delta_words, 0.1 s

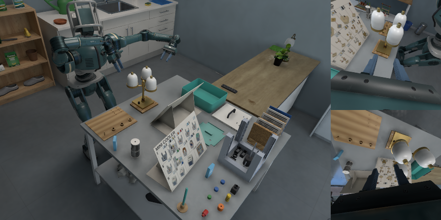R -253 821 1427, 42 90 -9, 21 0 98, 45. L 59 882 1738, -45 57 -69, -84 0 55, 45. Base. Camera 1193, 5 63 77, 100 -8 0

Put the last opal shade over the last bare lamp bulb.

done
